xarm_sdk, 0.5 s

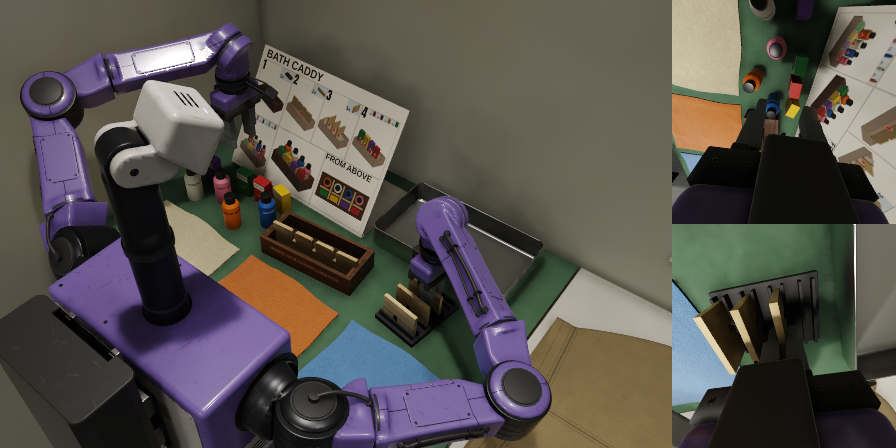R 502 -178 51, 0 0 -100, 99 -14 0, 12. L 504 326 202, 0 0 -100, 100 -2 0, 45. Base. Camera -251 -552 1062, 55 45 -70, 63 -78 0
right.set_servo_cartesian([501.5, -177.9, 51.2, -179.9, 0.3, 81.7])
right.set_gripper_position(104)
left.set_servo_cartesian([504.0, 326.3, 202.3, 180.0, 0.0, 89.0])
left.set_gripper_position(406)
base.move(0.0, 0.0, 0.0)

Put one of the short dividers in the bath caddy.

right.set_servo_cartesian([501.8, -177.8, 52.4, -180.0, 0.2, 81.6])
right.set_gripper_position(158)
left.set_servo_cartesian([504.1, 326.3, 202.2, 180.0, 0.0, 89.0])
